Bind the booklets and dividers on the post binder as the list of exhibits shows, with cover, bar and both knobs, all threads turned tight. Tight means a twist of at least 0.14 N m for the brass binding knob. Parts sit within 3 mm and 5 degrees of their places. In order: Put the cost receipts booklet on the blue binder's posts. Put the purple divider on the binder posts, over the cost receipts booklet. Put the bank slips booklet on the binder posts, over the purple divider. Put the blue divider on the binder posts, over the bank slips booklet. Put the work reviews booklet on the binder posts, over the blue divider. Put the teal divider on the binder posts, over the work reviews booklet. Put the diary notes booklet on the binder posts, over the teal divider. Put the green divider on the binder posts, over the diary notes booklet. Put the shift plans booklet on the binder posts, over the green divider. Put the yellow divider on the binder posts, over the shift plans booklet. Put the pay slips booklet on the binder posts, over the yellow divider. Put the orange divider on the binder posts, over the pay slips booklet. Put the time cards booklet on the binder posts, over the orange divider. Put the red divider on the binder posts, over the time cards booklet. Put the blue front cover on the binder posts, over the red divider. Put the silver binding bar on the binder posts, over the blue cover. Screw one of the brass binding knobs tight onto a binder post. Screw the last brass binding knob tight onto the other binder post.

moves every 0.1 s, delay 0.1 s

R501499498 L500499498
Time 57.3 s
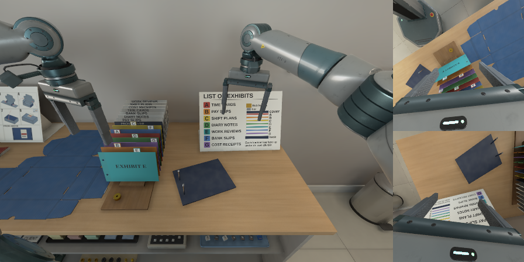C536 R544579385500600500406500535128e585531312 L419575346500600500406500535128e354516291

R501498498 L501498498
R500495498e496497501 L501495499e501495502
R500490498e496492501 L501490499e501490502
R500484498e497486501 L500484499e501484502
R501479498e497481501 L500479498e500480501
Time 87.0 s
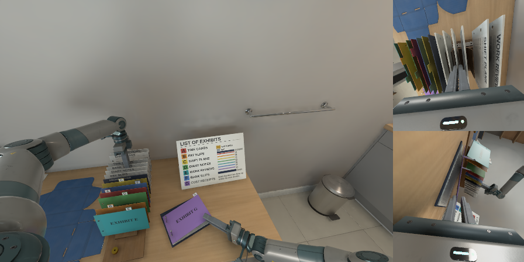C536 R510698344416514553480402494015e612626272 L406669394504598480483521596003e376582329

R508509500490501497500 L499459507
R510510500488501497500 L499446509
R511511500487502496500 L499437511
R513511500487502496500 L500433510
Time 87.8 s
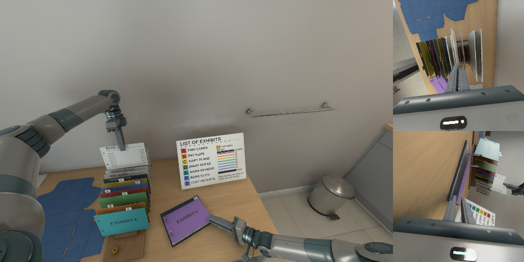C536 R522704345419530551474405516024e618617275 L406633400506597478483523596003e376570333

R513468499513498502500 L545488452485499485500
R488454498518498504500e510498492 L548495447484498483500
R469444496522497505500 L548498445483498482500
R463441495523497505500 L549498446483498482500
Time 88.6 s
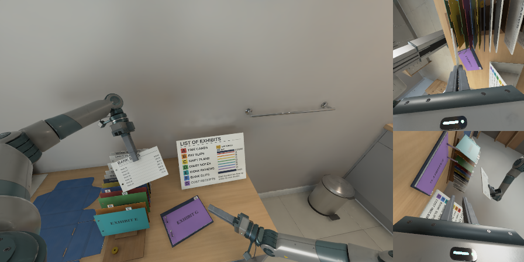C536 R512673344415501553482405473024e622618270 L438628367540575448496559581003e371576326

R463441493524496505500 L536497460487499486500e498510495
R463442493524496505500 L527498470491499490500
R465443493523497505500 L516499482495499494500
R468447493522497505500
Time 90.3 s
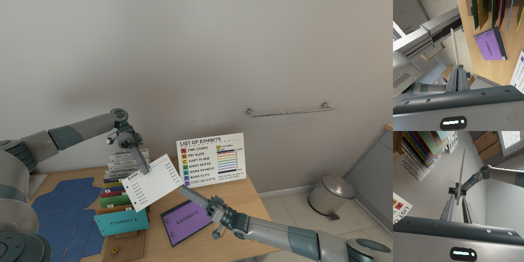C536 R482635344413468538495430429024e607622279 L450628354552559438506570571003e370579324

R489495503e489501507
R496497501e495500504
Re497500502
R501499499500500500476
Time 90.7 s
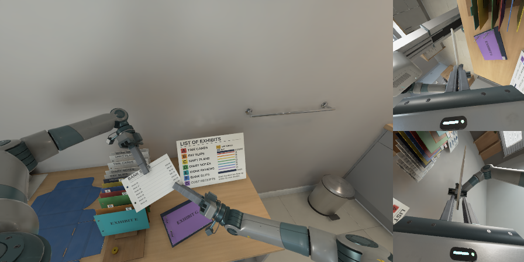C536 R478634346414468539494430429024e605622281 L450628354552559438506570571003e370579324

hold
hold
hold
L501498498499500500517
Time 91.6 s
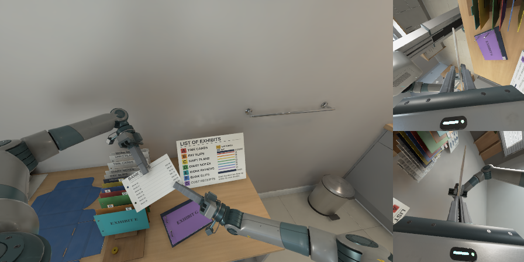C536 R478634346413468539494429429003e605622280 L450627354552558437505571570020e370579324

R515505492 L483481519501500500492
R522514493494500500500 L476485522505500504500
R525522495488501500500 L472498518509501508500
R528530498482501500500 L470513511512501513500
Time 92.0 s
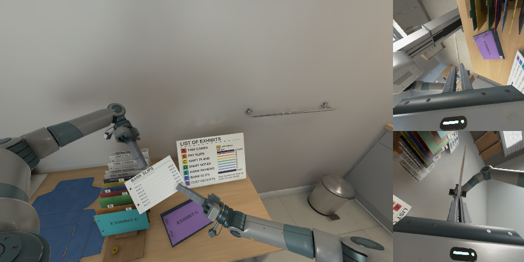C536 R483637344413470540494427432003e610622277 L444623360551561439504569572012e370576325

R530535498479502500500 L470523507514502516500
R532538499477501500500 L470528505516502517500
R533540499476502499500 L470529505517502518500
R533540499476502499500 L469529505517502517500
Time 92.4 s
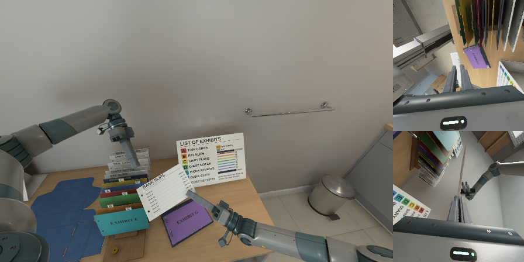C536 R493649344414482548492412452003e617621273 L434631363537578450494556583012e366573322

R533539499477502499500 L469528505517502517500
R533541498477501499500 L469528504517502517500
R532542498478501499500 L470528505516501517500
R526548498481501499500e501493506 L472535507515501516500
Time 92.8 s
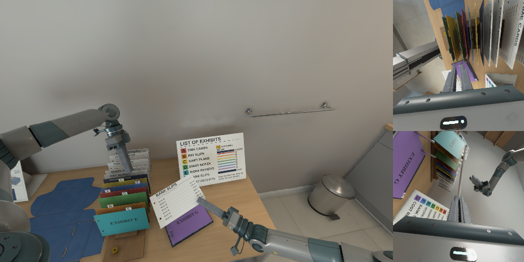C536 R506666344415499552490402482003e622618271 L422643365516593468486534593012e362571317

R518551498487501500500e490503508 L476540509513501513500
R509546499493501500500 L484539509509501509500
R504536499 L491532507
R501523499 L497518504
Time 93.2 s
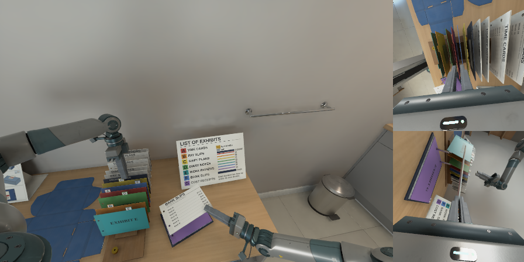C536 R511680344415505553490401494003e619620273 L415655368505598479483521596012e361573316

R501514499 L500508500
R501507498
hold
hold
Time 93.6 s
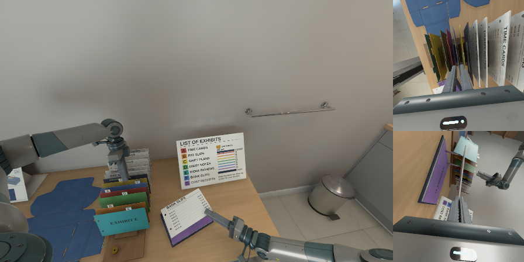C536 R511686344416506553489401494003e617622272 L415658369504598480483521596012e362574316

R500499499 L500499499
hold
hold
hold
R500501499 L501506497
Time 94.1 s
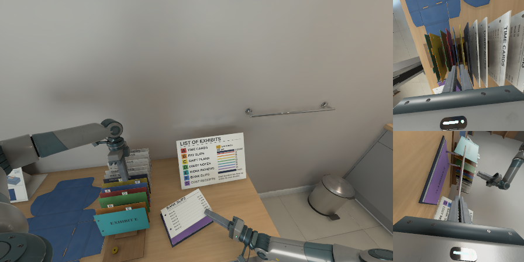C536 R511686344416506553489401494003e616622272 L415658369504598480483521596012e362574316

R500504499 L502515495
R500508499501499500500 L502523493
R500510499 L502525493500500501500e505507504
R500516499501500497500 L502524494
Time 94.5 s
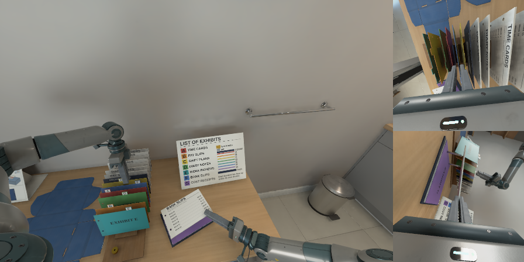C536 R511688344415506553489401494003e614623273 L415664368504598479483521596012e362576316

R499520499500500495500 L502522494
R499521498500500494500 L502520494
R499518498500500494500 L501517494
R500512498 L501511496
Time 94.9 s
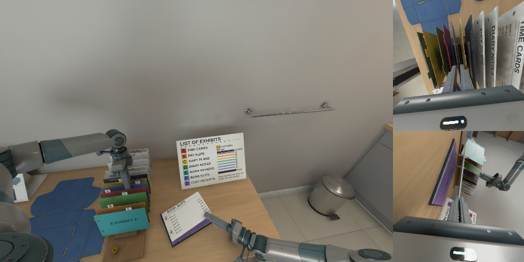C536 R510695344416510552484402493003e612625273 L416672366503598479483521596012e363578317

hold
L501500498
R501499499500500500511 L500499498500500500488
hold
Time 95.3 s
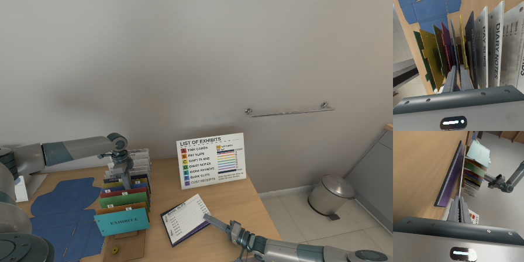C536 R510697344416513553481402494003e611625273 L416675366503598480483521596012e364579317

hold
hold
L501497499
R503502499497500499500 L500488501
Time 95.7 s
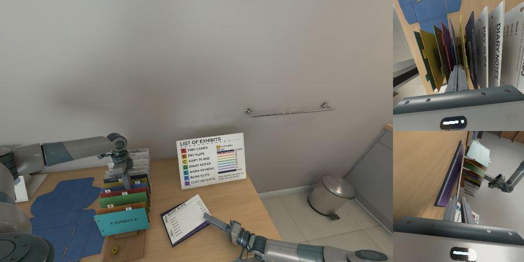C536 R510697344416513553481402494014e611625273 L416675366503598479483521596001e364579317

R505506499493501498500 L500475503
R509509500490501497500 L499459507
R510511499488501497500 L499446509
R512511500488502497500 L499438511
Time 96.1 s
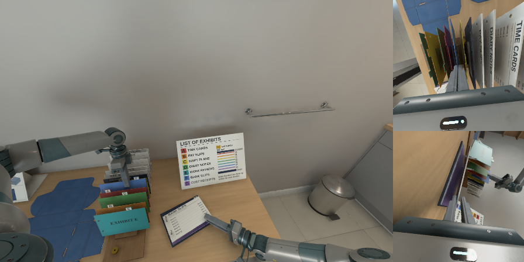C536 R512700345417520552478402504014e613623274 L415663368503598480483521596001e362575316

R515511500488502497500 L499433511
R527507501 L502433510499500499500
R538502502496500499510 L507435507497500497500
R541492502502500500500 L519450499493499492500
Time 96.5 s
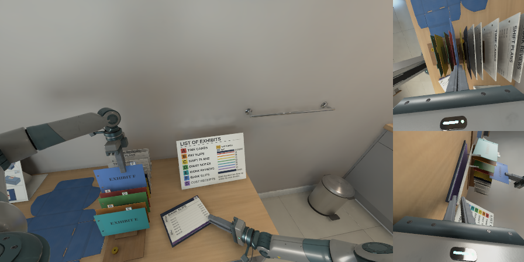C536 R520703345419528551476404514025e616619276 L415641372505598479483522596001e362570317

R533481502507499501500 L531466489488499488500
R509467499513498502500 L540482482485499485500
R486454498518497504500 L542488479484499483500e513508514
R469445496522497504500 L543491478483498483500
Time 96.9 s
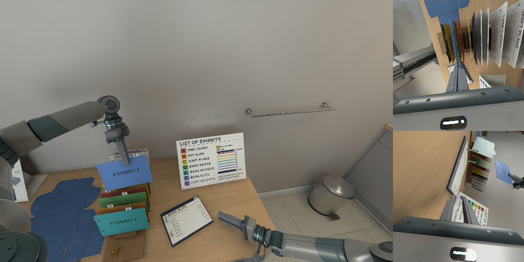C536 R524692346417518552478402499024e622615273 L428632367522590462488541590001e365571321

R464442495523497505500e501506493 L542490478483498483500
R464441495524497505500e498506496 L543490478484498483500
R464441494524497505500e494507500 L543489479484498483500
R464442494524497505500 L542489480485498483500
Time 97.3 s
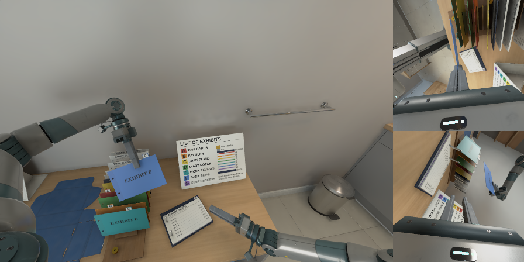C536 R513674345415502552483405475024e622617271 L441629361538577449495557582001e369574324

R464442494523497505500 L539490482485499484500
R464442494523497505500 L531492485488499487500
R464443493523497504500 L523493488491499491500
R466444493523497504500 L513495493495499495500
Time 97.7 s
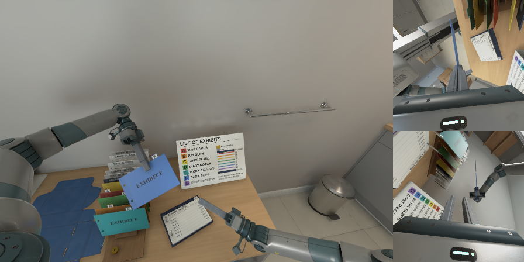C536 R501655343413483547489415449024e619620272 L453626356550561439504569572001e372579326

R468447492521497504500
R474457493517498504500
R481468494513498503500e488499512
R490481497e492498509 L501499498
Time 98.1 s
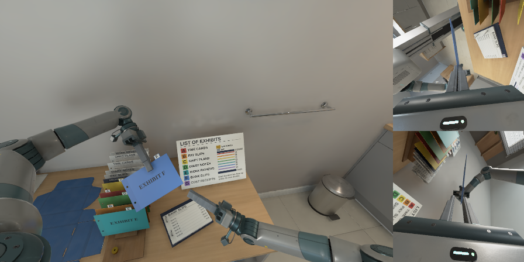C536 R491639341413470540494427432024e615621275 L454626355552559438505571571001e372580326

Re496497506
hold
R500499498
hold
hold
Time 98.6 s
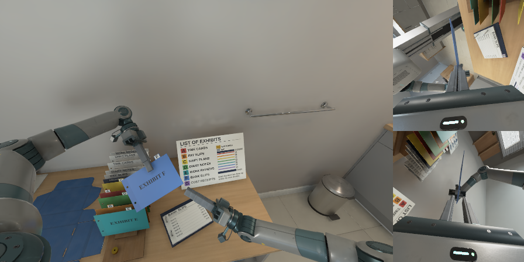C536 R490637341413469538495429430024e614620276 L454626355552559438505570571001e372580326

hold
R494497502501500501500
R486495505501501501500
R478492508
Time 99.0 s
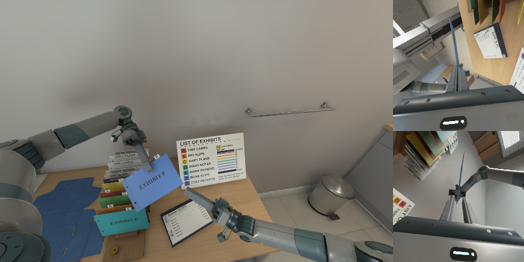C536 R488637342413468538495430429024e612621277 L454626355552559438505570571001e372580326

R475491509
R477490509
R481492507
R489494504
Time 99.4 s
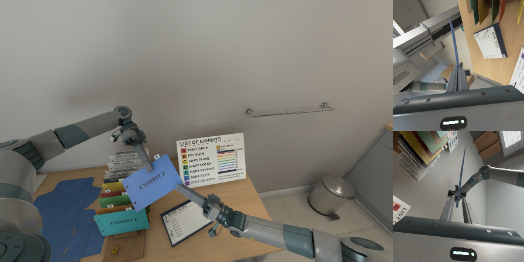C536 R480634345414468538495430429024e606623280 L454626355552559438505570571001e372580326

hold
hold
R500499498500500500476
hold
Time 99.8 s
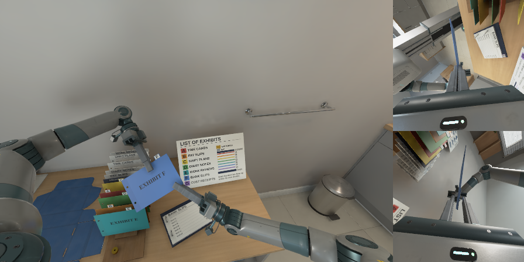C536 R478634346414468539495430429007e605623280 L454626355552559438505570571001e372580326

R500499499
hold
L501498498500500499519
hold
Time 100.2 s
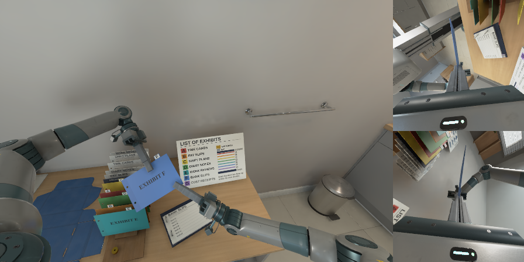C536 R478634346414468539495430429001e605623280 L454626355552559438505570571020e372580326

L501499498500500500500
hold
R502499498 L499497500
R508501495 L492489509
R516505492 L483481520501500500493
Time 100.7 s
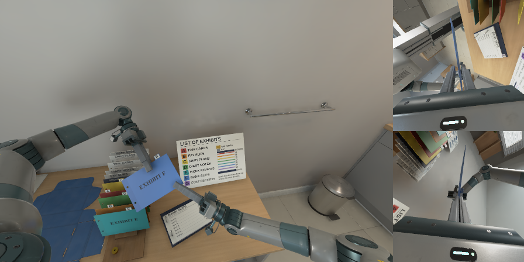C536 R479634346414468539495430429001e605623280 L454625356552559438505571571020e372580326

R522514493494500500500 L474483531504500503500
R525523496488501500500e516496491 L468491538507501507500
R528531498482501500500 L463504543511501511500
R530536499479501499500 L460513547514501514500
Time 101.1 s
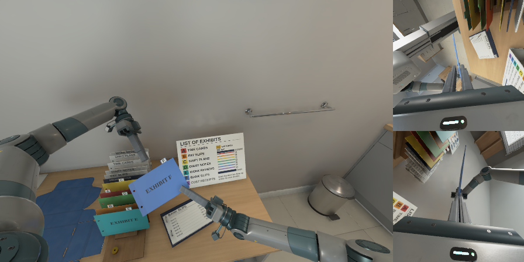C536 R488643344414474544494420440001e611622277 L442622371547567443501564576013e375577330

R532539499477501499500 L458519549516501516500e515490516
R533539499476501499500 L457520550517501517500e516490517
R533539499476502499500 L457519551517501517500e516488516
R533540499477502499500 L456519551517501517500e517492515
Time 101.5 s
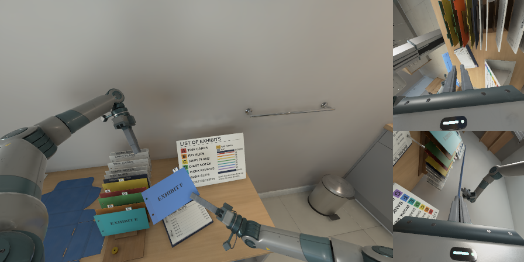C536 R498655344414487550492408462001e618620273 L429628386534582455492551586013e380574335

R533541499477502499500 L455518552518501517500e517492516
R531544498477501499500 L455518552518502517500
R525548498482501499500 L456519552518502517500
R518551498487501499500 L457520551517501516500
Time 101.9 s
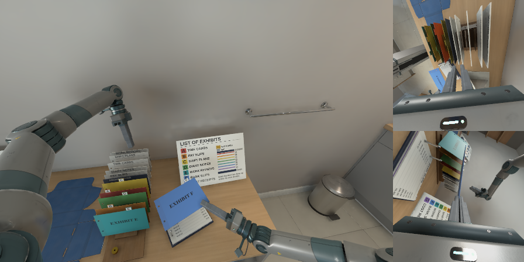C536 R508670345415502553490401488001e622617272 L413635404517594471486531594013e385572339

R510546498 L463526546515501514500
R504536498497500500500 L469531539512501512500
R501523499 L481532527508501508500
R500514499 L490528516
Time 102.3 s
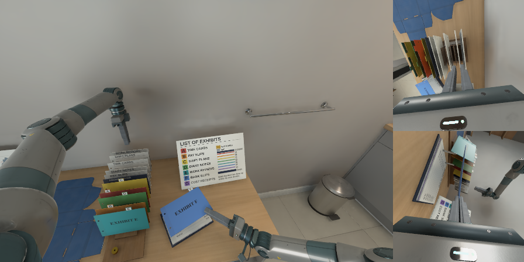C536 R511684344415505553490401494001e617621272 L402645418504599484483516597013e392573343

R501507499 L496517507
hold
R501500498
R500499498 L500499498501500501500
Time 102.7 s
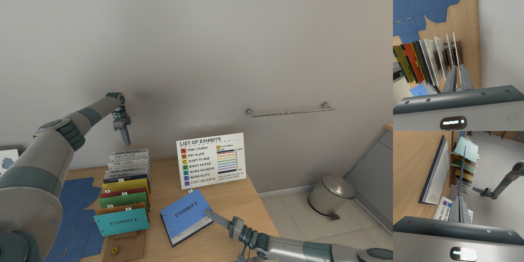C536 R511686344415505553490401494001e616622272 L401649421503599486483514598013e394575344

hold
L501499498
R500499499500500500500
hold
hold
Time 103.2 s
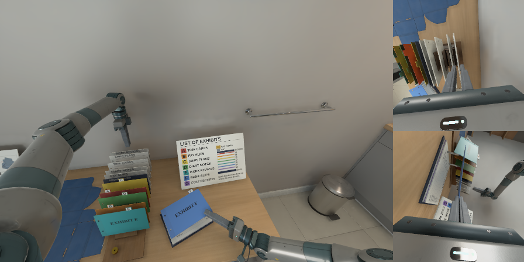C536 R510686344415506553490401494001e616622272 L401649421502599486483514598013e394575344

hold
hold
L501498497
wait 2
L501498498
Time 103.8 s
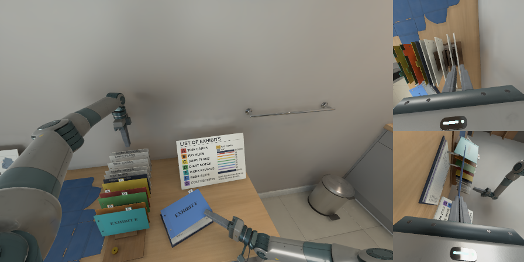C536 R510686344415506553490401494001e616622273 L401649420502599486483514598013e394575344

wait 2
R501501499 L501507497
R501503499500501500500 L501515496
R501507498501501499500 L501523494499500500500
R501511498 L502524494
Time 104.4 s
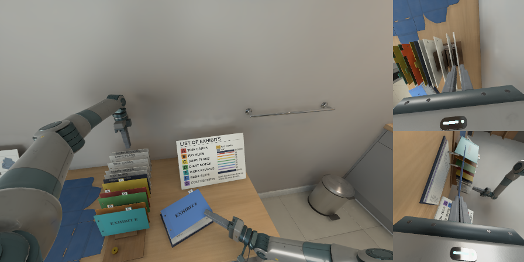C536 R510687344416506553489401494001e615623272 L401654420502599486483514598013e394577344

R500516498502500496500 L502524493498500499500
R499519498503500494500 L502523493498500499500
R498518498504500493500 L502520493497500499500
R499515498504500494500 L501517493
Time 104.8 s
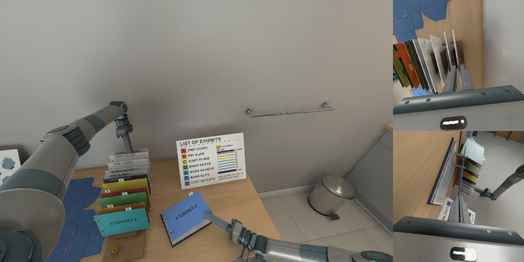C536 R510694344416509553483402491001e613625272 L402662418503599483483517597013e398581345

R499509498 L501510494498500500500
L501504496
hold
R501499498500500500512 L501498498500500500487
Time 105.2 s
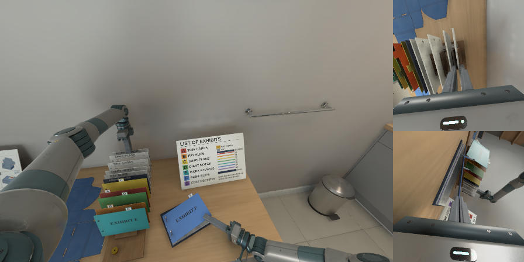C536 R510696344416511554480403489001e611626271 L402665417504598481483519597013e400583345

hold
hold
R500499499
L501496498501500500500
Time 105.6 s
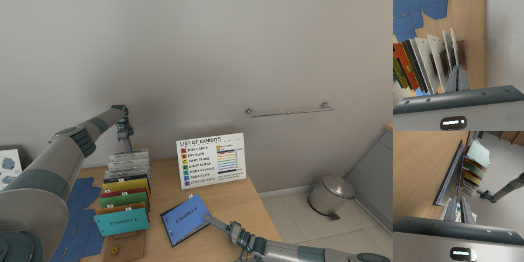C536 R510696344416511554480403489013e612626271 L402665417504598481483519597003e400583346

R503502500497501499500 L501487499502500501500
R506505500493501499500 L500474500503500501500e487487497
R508508500489501499500 L500457502504500501500e483479497
R509510500487501499500 L500444504505500500500
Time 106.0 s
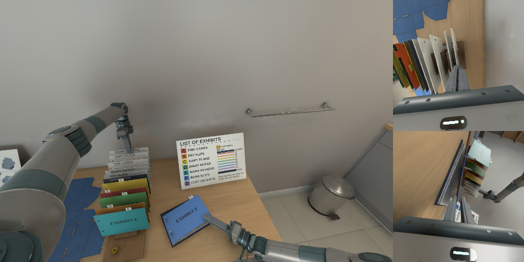C536 R512698344417516553479402498013e613625272 L402656418502599485483516597003e395579344

R510511500487501499500 L500435505505500500500
R512510501487502498500 L500431505505500500500
R521508501490501499500 L504432500503500499500
R532504502493501499511 L510437492500500497500
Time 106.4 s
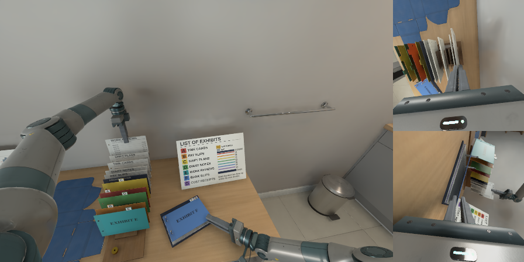C536 R515702345418525552478403511013e615621274 L402636420502599490483511598003e389570342

R543499503498500500500e513481507 L522456473494499493500
R544491502502500500500e516482503 L534477455489499489500
R522475501510499501500 L541494442485499486500
R493457498517498502500 L543501437483500485500e485510488
